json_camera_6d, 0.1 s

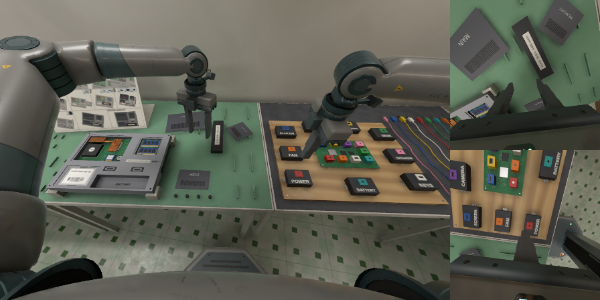R 261 13 524, 0 62 79, -4 78 -62, 0. L -102 -72 652, -5 71 71, 92 30 -24, 64. Base. Camera 555, 0 -62 -78
{"right": {"position": [0.261, 0.013, 0.524], "rotation": [0.999, 0.027, -0.023, -0.035, 0.785, -0.619], "gripper": 0.000}, "left": {"position": [-0.102, -0.072, 0.652], "rotation": [0.384, -0.641, 0.664, 0.922, 0.302, -0.242], "gripper": 0.064}, "base": [0.000, 0.000, 0.000]}

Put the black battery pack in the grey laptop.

{"right": {"position": [0.261, 0.013, 0.524], "rotation": [0.999, 0.026, -0.023, -0.035, 0.785, -0.619], "gripper": 0.000}, "left": {"position": [-0.058, -0.098, 0.675], "rotation": [0.101, -0.762, 0.640, 0.995, 0.077, -0.066], "gripper": 0.063}, "base": [0.000, 0.000, 0.000]}
